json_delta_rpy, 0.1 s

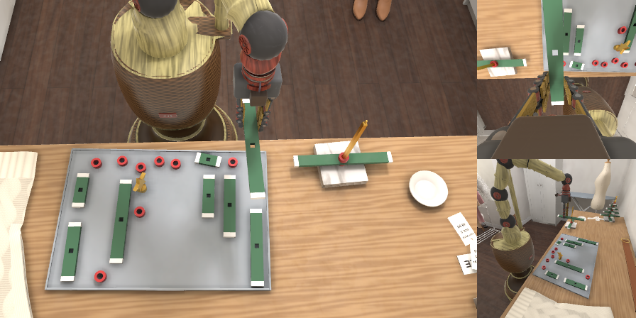R 463 251 258, 0 -2 -100, 4 -100 2, 31. Base. Camera 954 174 1080, -43 5 -90, 3 100 4

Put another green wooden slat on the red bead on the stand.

{"arm": {"position": {"x": -5.6, "y": 23.4, "z": 4.4}, "rotation": {"roll": 0.0, "pitch": -0.2, "yaw": 0.4}, "grip": 0.00}}
